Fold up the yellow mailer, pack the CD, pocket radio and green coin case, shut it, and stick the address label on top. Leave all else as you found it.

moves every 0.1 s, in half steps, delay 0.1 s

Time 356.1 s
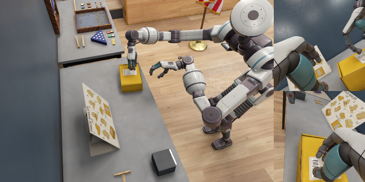C546 R487792598513599496471500404027t522534653i530582654m506581654e577773679 L528779559437576488575564514062t521483653i529401654m506401655e611781460

R512442530502508502500t500493500i500507500m500508500
R521436557501514504500t500490500i500510500m500510500
R530458577503520506500t500489500i500511500m500511500
R532474589503522506500t500489500i500510500m500510500e559480589
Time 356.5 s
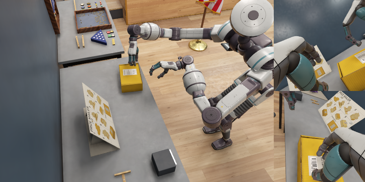C546 R490783605511599496464500407044t521526653i530591654m506591654e579770684 L528779559437576488575564514062t521483653i529401654m506401655e611781460

R534476591503524506500
R532476589503524504500
R535476587503522504500
R533476587503522504500
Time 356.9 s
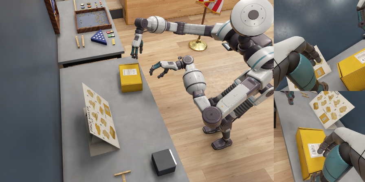C546 R497778623506600497449501414061t521517653i530599654m506599654e591766701 L528779560437577488575564514062t521483653i529401654m506401655e611780460

R532476589503522506500
R532476589503522506500
R531478583503522504500
R521486553502514502500
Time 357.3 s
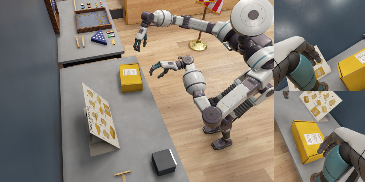C546 R503773641501600499436500423062t521517653i530599654m506599654e606759716 L528779560437577488575564514062t521483653i529401654m506401655e611780459

hold
hold
hold
hold
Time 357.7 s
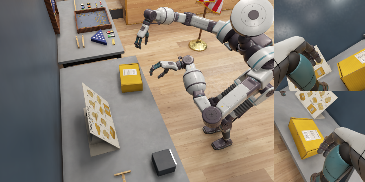C546 R505772646500600500433500426062t521517653i530599654m506599654e612754721 L528779559437577488575564514062t521483653i529401654m506401655e611780459

R502498502
hold
R502498502
hold
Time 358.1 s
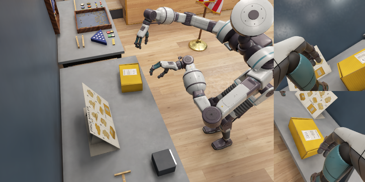C546 R505772646500600500433500426062t521517653i530599654m506599654e612754721 L528779560437576488575564514062t521483653i529401654m506401655e611780460

hold
hold
hold
hold
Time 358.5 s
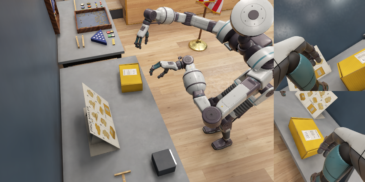C546 R505772646500600500433500426062t521517653i530599654m506599654e612754722 L528779559437576488575564514062t521483653i529401654m506401655e611780460

hold
hold
hold
hold
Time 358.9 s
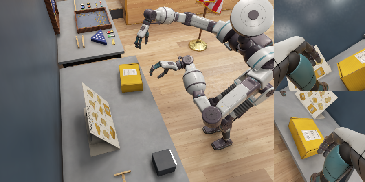C546 R505772646500600500433500426062t521517653i530599654m506599654e612754722 L528779559437576488575564514062t521483653i529401654m506401655e611780460

done
